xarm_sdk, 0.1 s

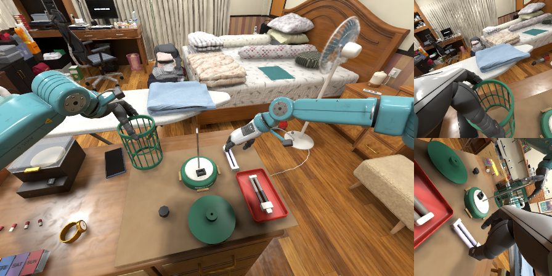R 546 -265 83, 33 -4 -94, 10 99 0, 34, tips 15 13 125, 15 80 126, 6 44 74. L 635 67 206, 1 -39 -92, -100 -4 0, 96, tips 15 17 121, 21 -108 123, 4 -106 125. Base. Head -17 42. Camera 154 -25 534, 71 -22 -67, -30 -95 0
right.set_servo_cartesian([546.0, -264.6, 83.0, -179.7, 19.6, 174.2])
right.set_gripper_position(303)
right.move_thumb(15.4, 12.8, 124.9)
right.move_index(15.1, 80.4, 125.7)
right.move_middle(5.8, 43.7, 74.2)
left.set_servo_cartesian([634.5, 67.1, 206.4, 179.9, -23.0, -87.9])
left.set_gripper_position(850)
left.move_thumb(15.0, 16.9, 120.7)
left.move_index(21.2, -107.6, 123.0)
left.move_middle(4.4, -106.1, 125.2)
base.move(0.0, 0.0, 0.0)
head.move(-17.4, 41.8)

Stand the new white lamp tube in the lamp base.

right.set_servo_cartesian([584.0, -262.5, 74.5, -179.7, 24.5, 173.7])
right.set_gripper_position(305)
right.move_thumb(15.5, 13.0, 124.9)
right.move_index(14.9, 81.0, 125.5)
right.move_middle(5.7, 43.7, 73.6)
left.set_servo_cartesian([634.5, 67.2, 206.6, 179.9, -23.1, -87.9])
left.set_gripper_position(829)
left.move_thumb(14.4, 3.5, 123.8)
left.move_index(19.2, -93.3, 126.4)
left.move_middle(6.1, -98.0, 126.1)
head.move(-17.3, 41.8)
